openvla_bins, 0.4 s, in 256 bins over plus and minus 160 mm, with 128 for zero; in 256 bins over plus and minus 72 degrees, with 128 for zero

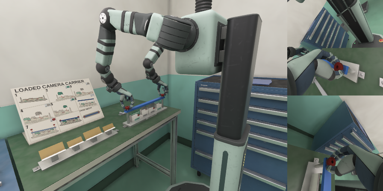R 144 -11 1088, 4 97 26, 97 -10 23, 23, tips 13 21 104, 20 56 106, 5 56 106, -8 36 47. L -94 66 836, 4 97 25, -97 10 -23, 23, tips 12 -20 104, 20 -55 105, 5 -56 105, -8 -36 47. Base. Camera 391, -4 -97 -25

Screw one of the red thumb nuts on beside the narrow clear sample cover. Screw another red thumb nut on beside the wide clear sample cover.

128 128 129 131 206 148 24 128 128 128 127 127 128 128 127 127 128 128 128 127 128 128 131 206 147 26 128 128 128 128 128 128 128 128 128 128 128 128 128 128 128
